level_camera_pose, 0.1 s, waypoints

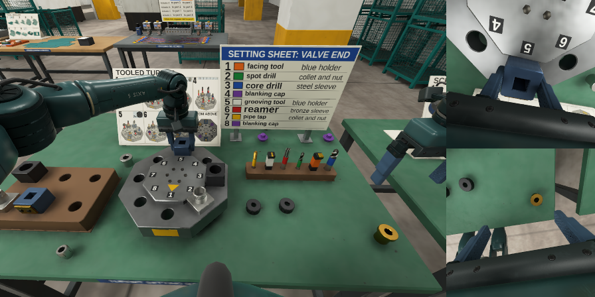R 360 281 248, 0 100 0, 100 0 3, 110. L -130 396 478, 0 100 1, -100 0 3, 52. Base. Head -2 40. Camera 506, 0 65 76, 100 0 0
R590570312500600500600500503110 L467599370500600501400500503052 B500500500 E500500

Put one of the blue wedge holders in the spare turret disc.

L467599369500600502400500503042 B500500499 E502496
